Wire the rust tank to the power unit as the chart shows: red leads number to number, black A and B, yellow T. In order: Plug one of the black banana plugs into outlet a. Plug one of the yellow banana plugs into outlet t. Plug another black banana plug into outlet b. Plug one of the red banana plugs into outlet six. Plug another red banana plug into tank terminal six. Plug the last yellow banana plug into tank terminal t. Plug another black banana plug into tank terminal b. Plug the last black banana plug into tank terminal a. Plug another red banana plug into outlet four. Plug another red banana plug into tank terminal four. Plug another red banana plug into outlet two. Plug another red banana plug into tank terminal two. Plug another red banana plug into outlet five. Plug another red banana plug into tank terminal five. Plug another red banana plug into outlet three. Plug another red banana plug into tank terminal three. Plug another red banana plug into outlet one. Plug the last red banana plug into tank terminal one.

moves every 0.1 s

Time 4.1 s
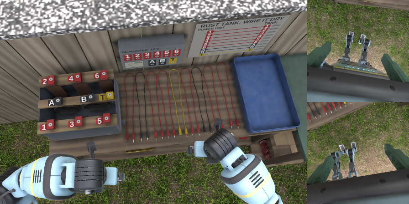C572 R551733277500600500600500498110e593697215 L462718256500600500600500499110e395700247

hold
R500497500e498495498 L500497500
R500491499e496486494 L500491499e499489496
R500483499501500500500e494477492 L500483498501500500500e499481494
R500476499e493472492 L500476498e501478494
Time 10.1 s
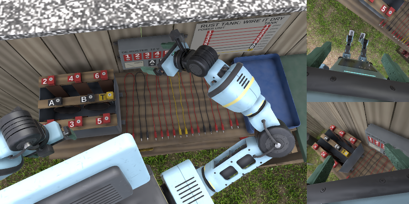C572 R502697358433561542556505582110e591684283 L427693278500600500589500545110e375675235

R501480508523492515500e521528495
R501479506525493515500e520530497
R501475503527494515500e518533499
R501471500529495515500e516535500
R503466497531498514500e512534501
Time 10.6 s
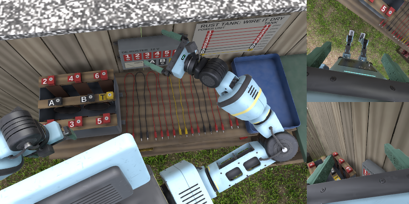C572 R503683359416514553549476584110e602701282 L427693278500600500589500545110e375675235

R506462495530502512500
R510464495526504510500
R513468498521505509500e504519502
R515474501517505510500e503518503
R516476503516504512500e502516503
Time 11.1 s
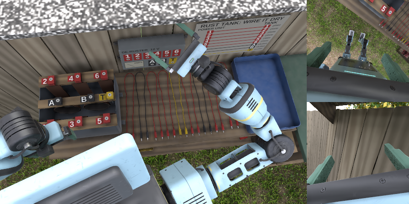C572 R509666358422474557562454564110e605713282 L427693278500600500589500545110e375675235

R515479502515501513500e500516505
R511484499515498513500
R507486494516496512500e498517509
R500490488516493509500e497516511
R493496483516490506500
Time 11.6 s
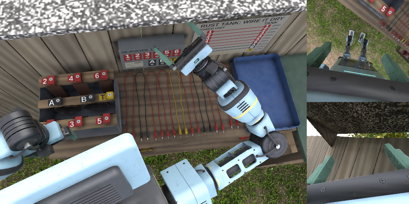C572 R512658354427444539567450555110e604722286 L427693278500600500589500545110e375675235

R487501479516488504500
R481507475516486501500e491513515 Le500500500
R476511471515484498500e490510516
R470516464517482496500e489508518
R468524464516482493500e488507517
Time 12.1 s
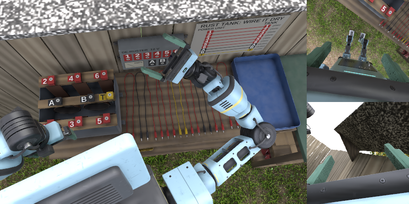C572 R501662341421438503553435555110e599728295 L427693278500600500589500545110e375675235

R468528463515481490500e487504517
R468533463514481487500e486502517
R469538463514481484500e485499517
R471543465514482482500e485496516
R475546467514483480500e485495515
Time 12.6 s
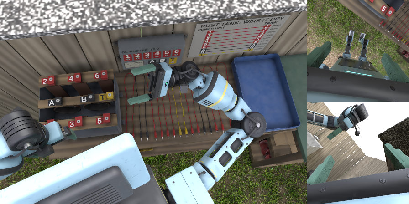C572 R483684319416469456510411545110e591729304 L427693278500600500589500545110e375675235

R479550471514483478500e483494516
R483552475514485477500e483492515
R487552479514487475500e486488512
R492552484513489474500e486488511
R497551490513491475500e488488509
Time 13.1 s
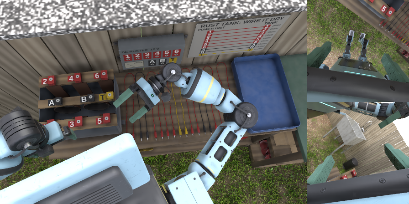C572 R475712307427520434459411518110e583724311 L427693278500600500589500545110e375675235

R502550495513492474500e487488509
R506545499513494474500e489487507
R509542504513496475500e489485506
R512539507513497476500e490485505
R514534510513498477500e490487505
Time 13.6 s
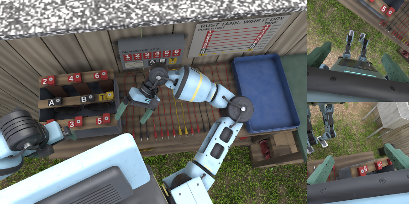C572 R480736308454564439422438494110e577717314 L427693278500600500589500545110e375675235

R515529513513499478500e490487503
R516525515512501479500e490486503
R517521515511502480500e491486502
R517516515511502482500e493487501
R517514515511502484500e495489500
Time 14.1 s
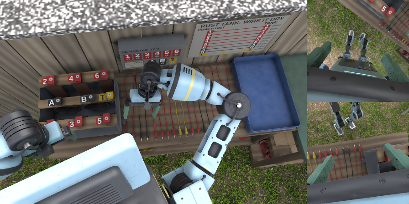C572 R489748317481588457405473486110e573710316 L427693278500600500589500545110e375675235

R516510515509502486500e495490500
R514507514508502487500e495490500
R512505512508502489500
R510504510507502491500
R509502508505502493500
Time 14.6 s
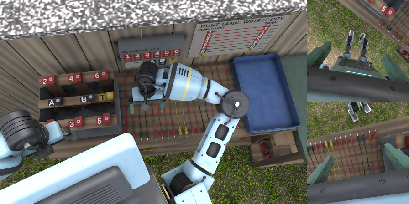C572 R496751323499595470401495488110e570706316 L427693278500600500589500545110e375675235

R506501507504501495500
R504501504503501497500
R502500502
R501500501500500499500
hold
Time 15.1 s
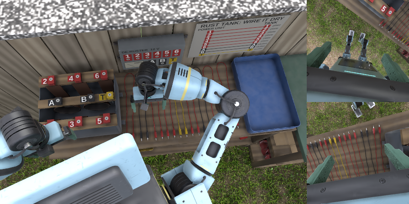C572 R498751325503596473401500489110e570705316 L427693278500600500589500545110e375675235

hold
hold
R498508500498500500460 L493501496500497500500
R496518500495500500460 L485502492500493500500
R492533500493500499460e491511508 L476506488500488500500
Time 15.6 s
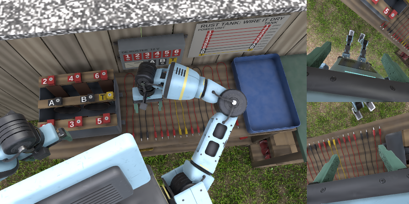C572 R496757325503595468401500489079e569707317 L423694276500600500586500552110e372676233

R489545500492500499460e487513510 L468510484500485500500
R488552500492500499460 L465514482500483500500
R489553499493500499465 L466518482500482500500
R490554498494500500500 L468523483500481500500e473514471
R491555497495501500500 L470527484500481500500e475515471
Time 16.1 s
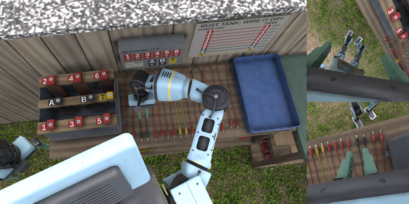C572 R491786324505589455401500489022e560717323 L405704266500600501563499577110e357682219

R493555496495501500500 L471529484500482500500e476518472
R493554494495500500500 L472532485499482500500e478520473
R495552493495500500500 L473534486499482500500e480521473
R497547493496500500500 L474535486500482500500e481523472
R498534494497500500500 L475534486500483500500e484522472
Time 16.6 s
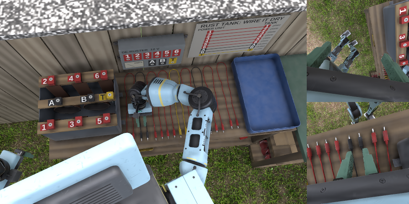C572 R488814321506585447401500489022e551731326 L390722258500600500533500594110e345693203

R499522495498500500500 L474535486500483500500
R500509498 L474535486500483500500
L474535486500483500500
L474533486500483500500
L475529486500484500500
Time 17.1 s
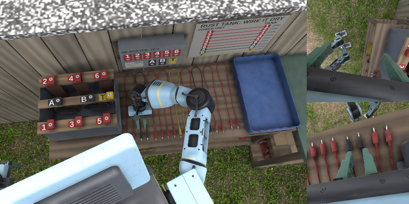C572 R488817320505584446401499489022e549735327 L375741250500600500501500600110e339707188

L480523489500487500500
L486515493500492500500
R500500500 L493507497500496500500
hold
hold
hold
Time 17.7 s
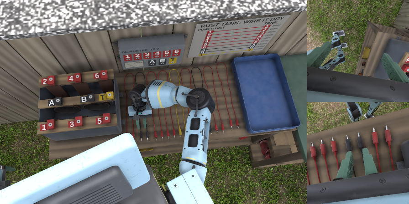C572 R488817320505584446401499489022e549735327 L370747247500600500490500599110e338713180

R499508492499500499500
R497516484499501499500
R497520482
R499519485
R500516491
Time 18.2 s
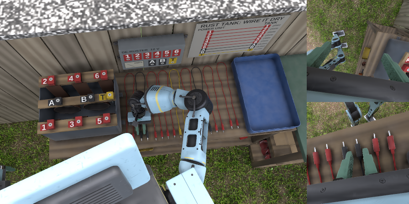C572 R487825313506584445401500490022e548739327 L370747247500600500490500599110e338713180

R500512496
R500506499
R500502500
hold
hold
R500500500500500500478
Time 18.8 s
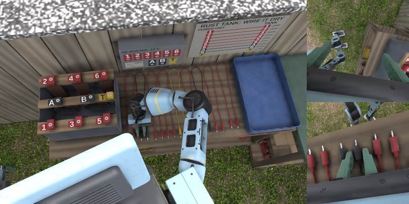C572 R487828312506584445401500490022e547741326 L370747247500600500490500599110e338713180

hold
hold
hold
R500499500
R500495500
R500489500
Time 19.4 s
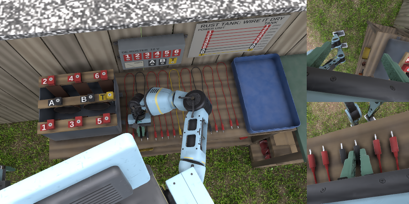C572 R487827312506584445400500490012e548740326 L370747248500600500490500599110e338713180

R500481500501496501500
R501475501503492502500e503481501
R501473503506484504500
R502474505508477505500
R504475507508473505500
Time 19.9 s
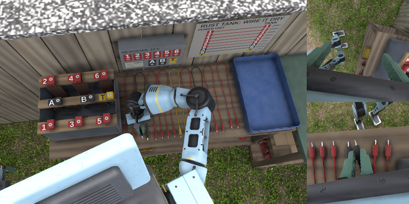C572 R487816313511587453404497472012e549731327 L370747248500600500490500599110e338712180

R505475510507471505500
R506477513506471504500
R507478515505470504500
R507479517505470503500e501483499
R508481518504470503500e501485499
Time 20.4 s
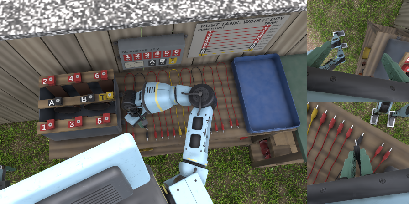C572 R491802321524594476438496422012e549722327 L370747248500600500490500599110e338712180

R508482520503470503500e504487498 Le501497499
R509483521503470502500e508489497
R509482523503470502500e510488496
R509485523502470502500e511491496
R509487524502470502500e514492495
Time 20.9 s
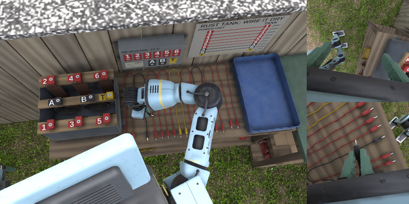C572 R495792333528596497491500400012e554716325 L370747248500600500490500599110e338711180

R509488525502470503500 Le500501501
R508488526503470503500
R509490526503470502500
R508489527504470503500e519496492
R508492527505470503500e520497491
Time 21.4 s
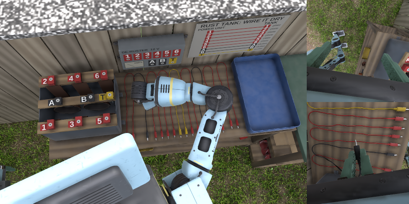C572 R500786347519597516546506412012e563714321 L370747248500600500490500599110e338712180

R508494527506470503500e522500490
R507494527506470503500
R506496528507470503500
R505498528509471503500
R505500527511471502500
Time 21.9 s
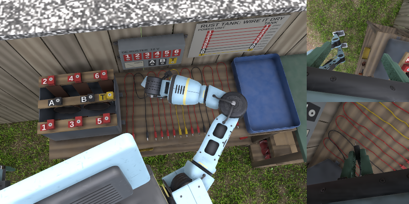C572 R504784362499594535586518452012e575717316 L370747248500600500490500599110e338712180

R503501526512472502500
R502502526513473502500
R500504526514475501500e514506491
R498505525512480501500
R495503523509486500500
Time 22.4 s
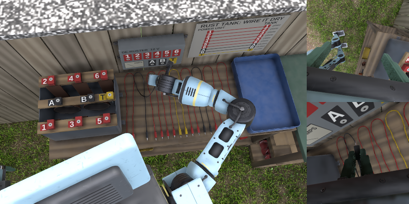C572 R504785376477583550597526502012e582721311 L370747247500600500490500599110e338712180

R495502517505492500500
R495501511
R497500505
hold
R500500500
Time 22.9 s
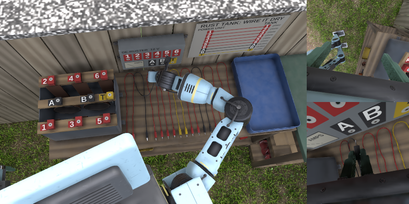C572 R502785382473581552596526510012e580721313 L370747248500600500490500599110e338712180

R500500500501500500500
hold
hold
R495500504
R490500507
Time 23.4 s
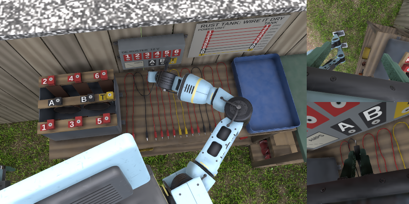C572 R502786383473581553596526510012e580721313 L370747247500600500490500599110e338712180

R491500505499500500500
hold
hold
hold
hold
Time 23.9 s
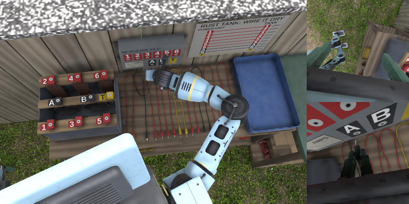C572 R499786384473581552596526510012e577721315 L370747247500600500490500599110e338712180

R500500501
R501500502
R502499502
R502499503
R503499504501500501500
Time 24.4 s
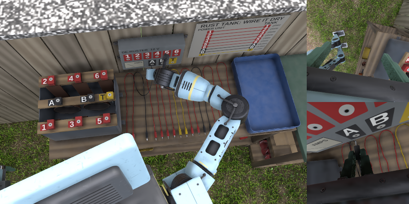C572 R500785385473581552596526510012e577721315 L370747247500600500490500599110e338712180

R503499505
R503499505500499500500
R501499505
R500499505
R499500505
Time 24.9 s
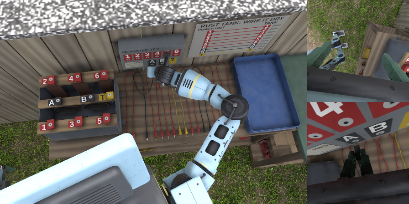C572 R501785388472581552596526511012e577721315 L370747247500600500490500599110e338712180

R500500506
R500500507
R500501508
R500501508
R500501509
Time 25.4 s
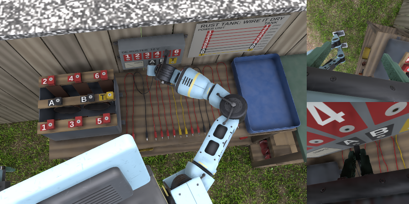C572 R501785389472581551596526511012e576721316 L370747247500600501490499599110e338712180

R499501511
R499501513
R499501513
R500501502501500500500
hold
